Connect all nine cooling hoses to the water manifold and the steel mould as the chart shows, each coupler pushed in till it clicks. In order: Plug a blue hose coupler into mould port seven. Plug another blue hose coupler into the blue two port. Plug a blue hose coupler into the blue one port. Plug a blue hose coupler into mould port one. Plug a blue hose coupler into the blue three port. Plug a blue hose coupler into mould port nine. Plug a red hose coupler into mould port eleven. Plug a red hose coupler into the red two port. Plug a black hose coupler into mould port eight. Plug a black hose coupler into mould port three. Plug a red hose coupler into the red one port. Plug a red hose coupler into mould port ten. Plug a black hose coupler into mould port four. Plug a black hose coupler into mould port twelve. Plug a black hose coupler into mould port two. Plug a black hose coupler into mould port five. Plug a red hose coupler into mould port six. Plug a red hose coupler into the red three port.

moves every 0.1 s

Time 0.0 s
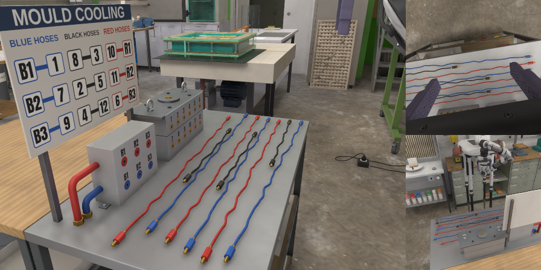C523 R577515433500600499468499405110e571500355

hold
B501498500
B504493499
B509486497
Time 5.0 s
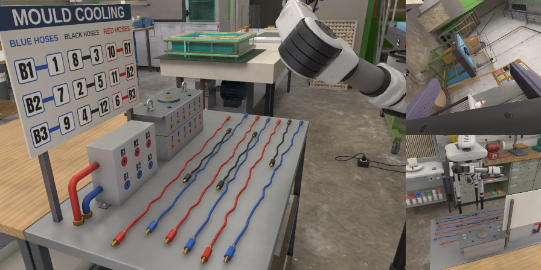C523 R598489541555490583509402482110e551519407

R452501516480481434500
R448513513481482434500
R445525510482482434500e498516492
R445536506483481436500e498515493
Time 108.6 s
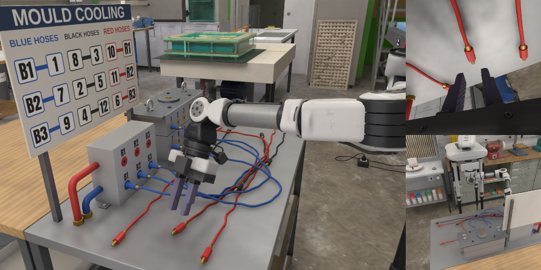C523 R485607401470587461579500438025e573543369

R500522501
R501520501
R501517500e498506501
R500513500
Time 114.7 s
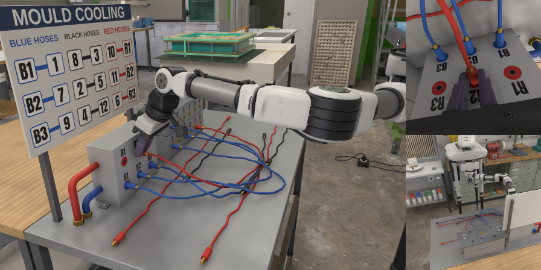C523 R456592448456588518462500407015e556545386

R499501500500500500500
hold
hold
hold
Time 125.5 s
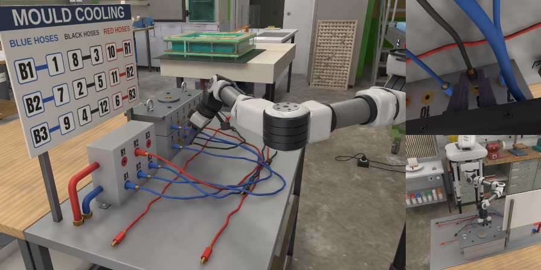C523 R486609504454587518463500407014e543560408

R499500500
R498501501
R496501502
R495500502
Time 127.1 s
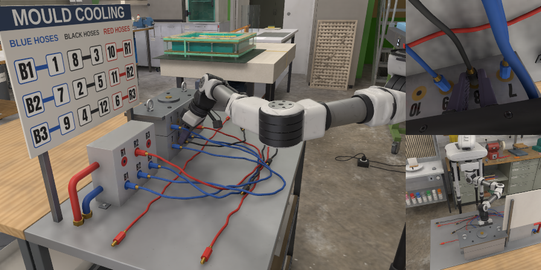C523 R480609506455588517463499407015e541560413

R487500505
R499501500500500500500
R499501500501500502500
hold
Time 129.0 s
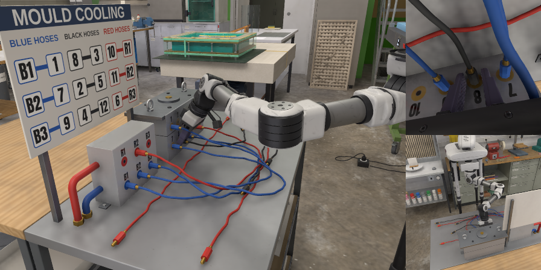C523 R480609506455588517463499407026e541560413

R506479498501501500500
R511464497500506500500
R516453496500512500500e504478486
R522449500500517500500
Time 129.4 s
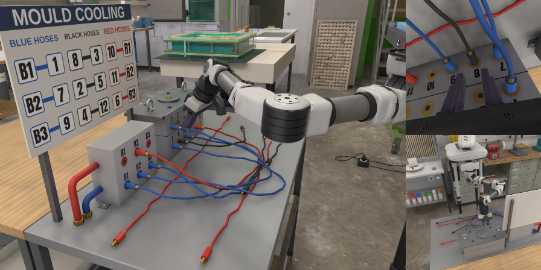C523 R485594505456587522453499412026e542555409

R528451509500519499500
R534464523500519499500e500485501
R539479534501518500500e496489512
R541491542501518500500e494494517
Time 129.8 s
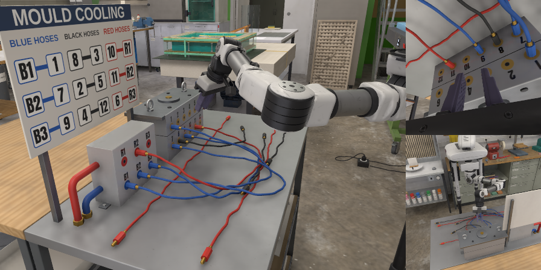C523 R498581513463587532434499425026e543548408

R541498544500519500500
R541500546500519500500
R541501546501518499500e492502528
R541502545501518499500
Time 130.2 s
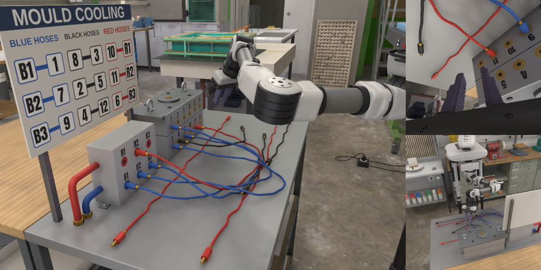C523 R517581533474587542415500447026e540549419

R541505544500519500500
R540513543500519500500e493509532
R538522541501518500500e495514530
R532533535501518500500e497519525
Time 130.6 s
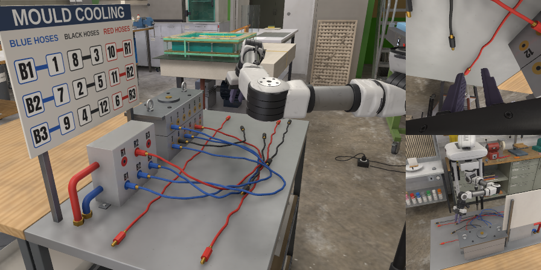C523 R531585548484587547405500468026e537551432

R526544528501518500500e499527519
R517543519500516499500e500525511
R511537510500513499500
R505525504500508500500
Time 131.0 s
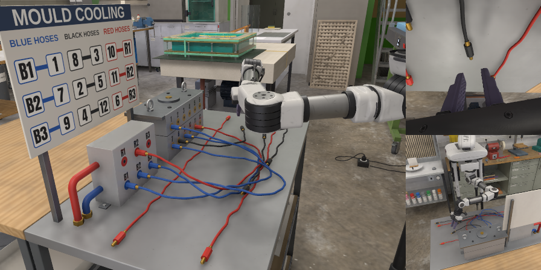C523 R539603557496587550400500492026e537561438

hold
hold
hold
R500508501500501500500
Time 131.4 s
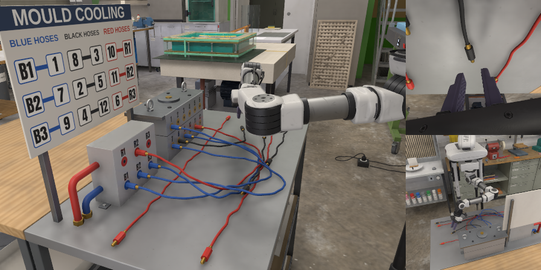C523 R539605557496587550400500493026e537563438

R500516502
R501522502500502500500
R500521502
R500520501
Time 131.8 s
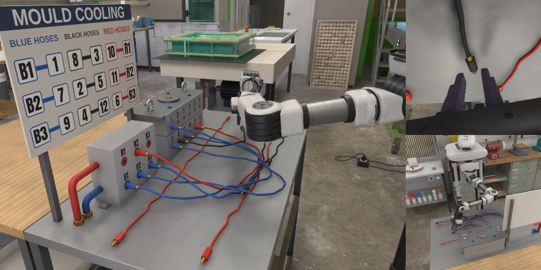C523 R539613558498587550400500495026e538568438

R500516500e501505500
R500513500
R500511500
hold
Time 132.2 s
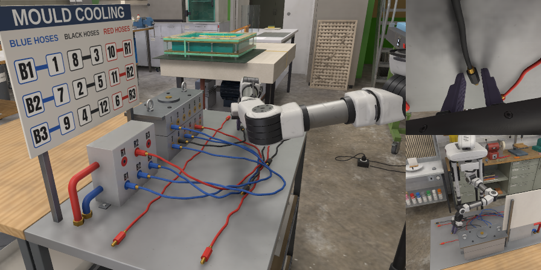C523 R540618558498587550400500495025e538570438

R500503500
hold
R500501500500500500474
hold
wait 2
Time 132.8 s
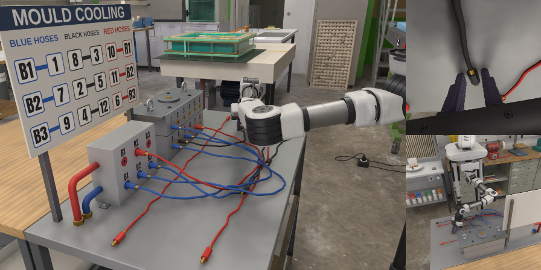C523 R540618558498587550400500495018e538570438

hold
hold
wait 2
R499488500500498500500
R499474499500495500500
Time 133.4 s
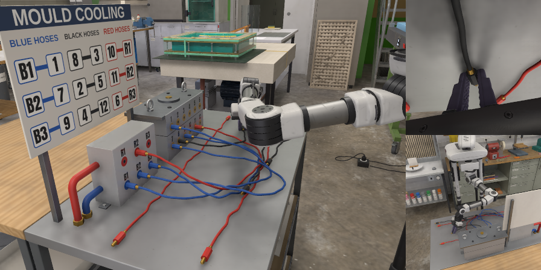C523 R539617558497587550400500494015e538570438

R497459497500489500500e497478499
R495453494500483500500e496470498
R491451489500480500500
R487453485500480500500
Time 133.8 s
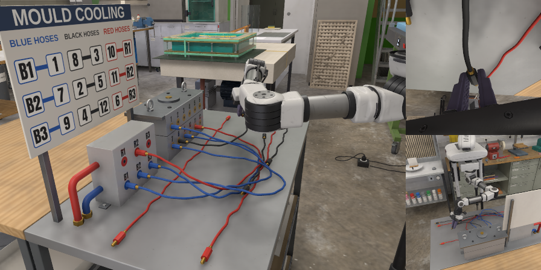C523 R538600555487587548403500474015e537560437

R482456481500480500500
R477462476500479500500e501475486
R471470471500479500500e502479481
R467477467500480500500e503483480
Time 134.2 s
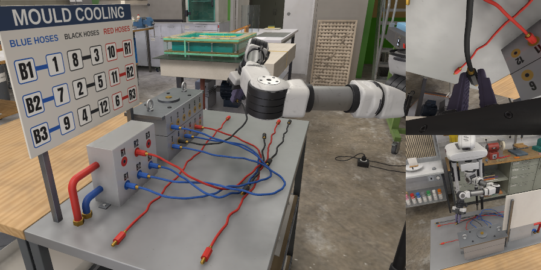C523 R529584546474586543415501448015e537550432

R464486465500480500500e504488477
R463491464499480500500
R463496463499479500500
R463499463500479500500
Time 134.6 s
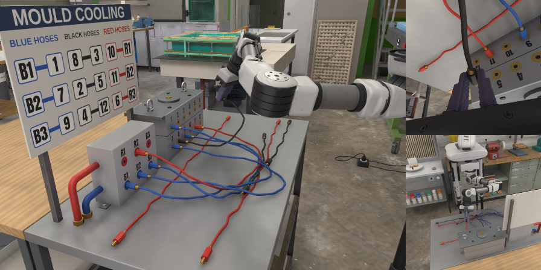C523 R514580531463587534433501426015e539546423

R462502463500480501500e504499483
R462505464499480501500e504498484
R463513469499483500500e503502488
R466522477500486500500e501510494
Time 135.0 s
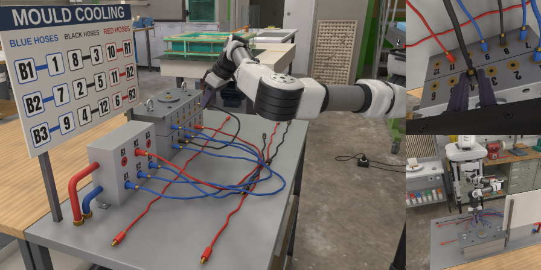C523 R498582517456587522456500410015e540547417

R473528489500492500500e500513498
R483528499e499513502
R492518503
R497506502
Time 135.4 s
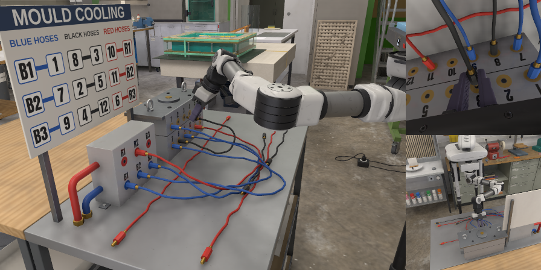C523 R490592515454587519462500407015e540552417

hold
hold
hold
R498500501
R496500501
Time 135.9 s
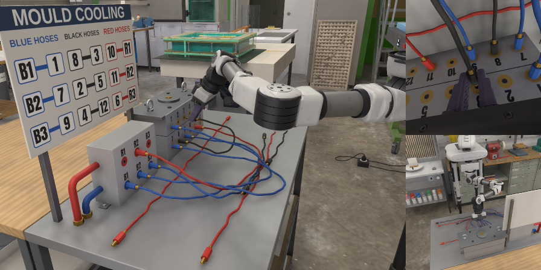C523 R490592515454587519462500407015e540552417

R494500502
R494500502
R494500502
R495500502
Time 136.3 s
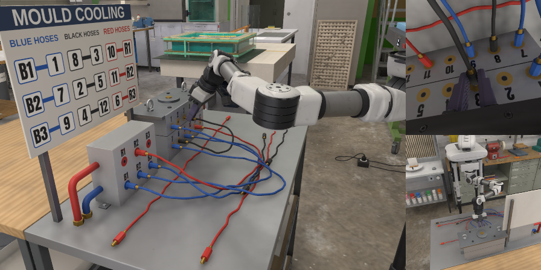C523 R488592516454587519462500407015e539552419

R494500503
R493500503
R493500503
R492500503
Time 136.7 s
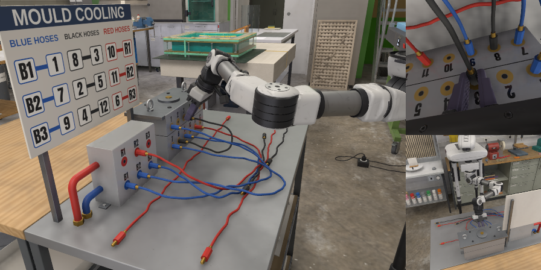C523 R486592517455587519462500407015e539552420

R491501504
R490501504
R490501504
R488501505
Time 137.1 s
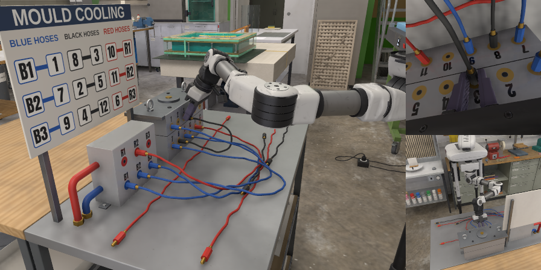C523 R485592517456588518462500407016e539552422

R487501505
R499501501500500501500
R499501501501500502500
hold
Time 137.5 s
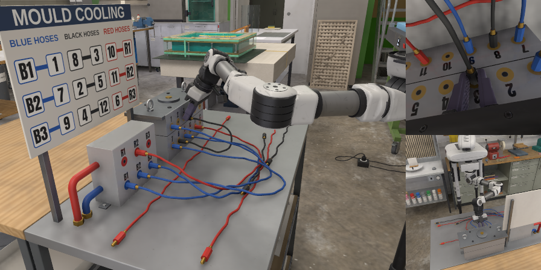C523 R485592517455588518462500407015e539552422

R498501501
hold
hold
R500501500500500500500
hold
hold
hold
R500500500
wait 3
R500500500500500500515
R500500500500500500511
hold
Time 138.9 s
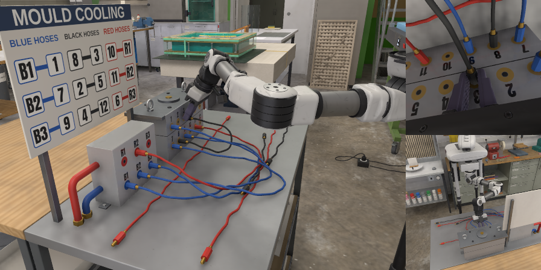C523 R485592517455588518462500407015e539552421

hold
hold
R501493498500500501500
R504482495
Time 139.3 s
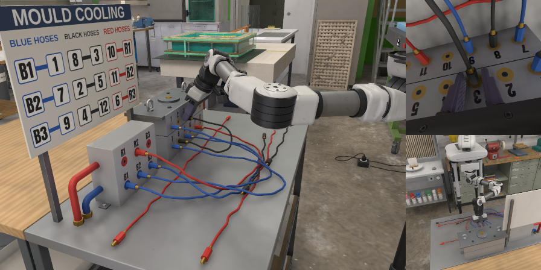C523 R485591517455587518462500407026e539552421

R504473483500495500500
R501470468500488499500e506482482
R494477453500482500500e508485476
R489488446500480500500e510490472
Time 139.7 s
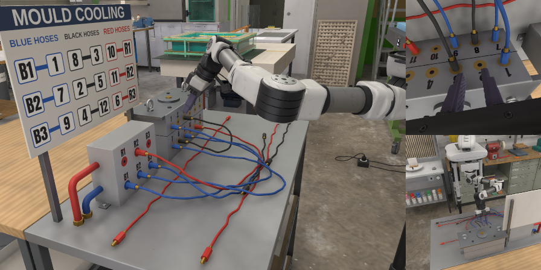C523 R485581506453587512476500403026e541546414

R485497444500480500500
R484500443500480500500
R484500443500481500500e511499475
R485501443499481500500e511498477
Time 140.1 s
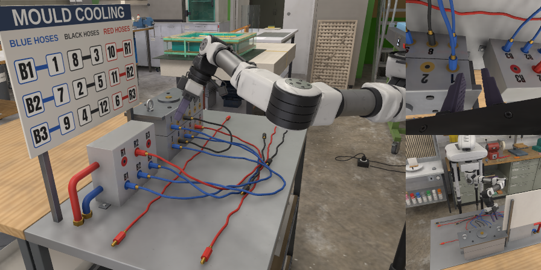C523 R479580485451587500500500400026e545546403

R485500443499480501500e511497479
R485501443500480501500e511498480
R484501443500480500500
R485501443500481500500
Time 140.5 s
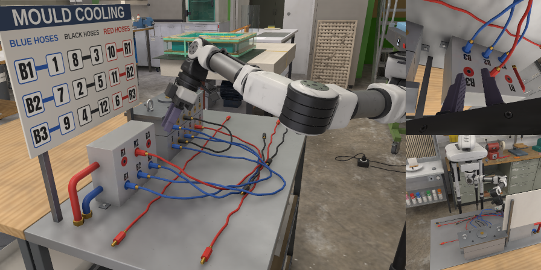C523 R472580459453587485531500405026e550545395

R486501443499480500500e509500486
R486501443499480501500e508498488
R485503444499480501500e506499491
R485507445500481500500e505503492
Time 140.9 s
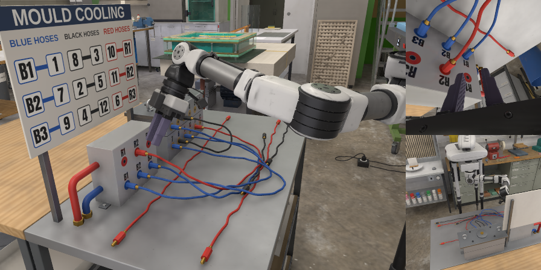C523 R466581436459587472556500417026e553545390

R485512446500481500500e503504495
R485516447499481500500e501506498
R485521449499480501500e500509500
R485525452499480501500e495512505
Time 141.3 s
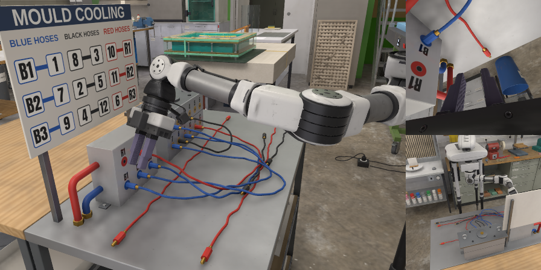C523 R459587415468587462576500435026e553548389

R485531455499480501500e494514508
R486535459500481500500
R488534466500483500500
R490528474499486501500
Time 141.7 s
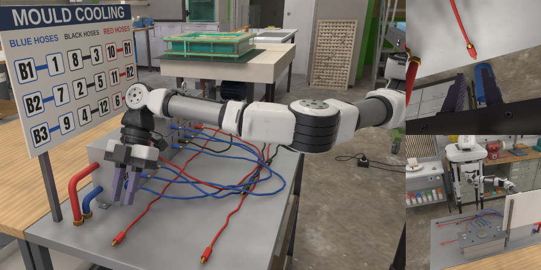C523 R453601398480587455591500459026e550554393

R494518485499492501500
R497508494
R499501499
hold
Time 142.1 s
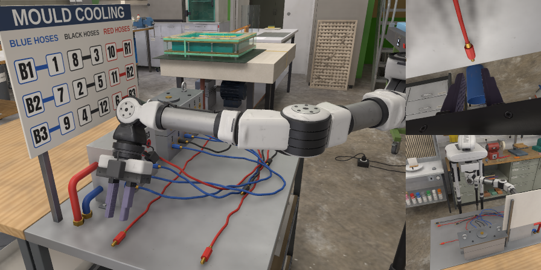C523 R452605393483587453594500465026e549557396

hold
hold
R500508500
R500516499
R500522499
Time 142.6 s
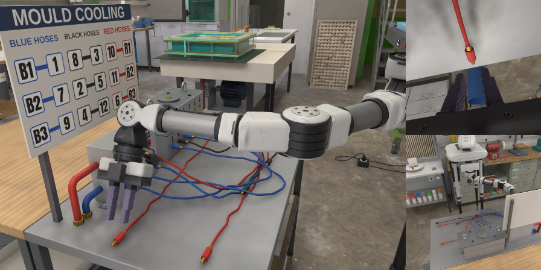C523 R452608393482586453594500465026e549558396

R500522500500501500500e500508500
R500520500
R500516500
R500514500
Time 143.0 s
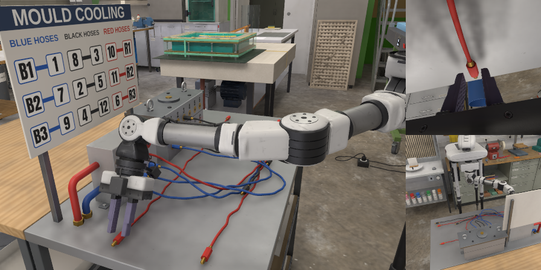C523 R451615393482586453593500464026e549562396

R500511500
R500507500
hold
hold
R500501500500500500474
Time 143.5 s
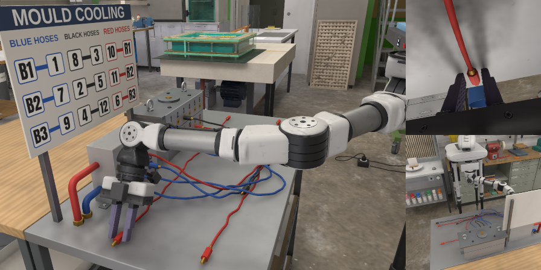C523 R451619393482586453593500464026e549563396

hold
hold
hold
hold
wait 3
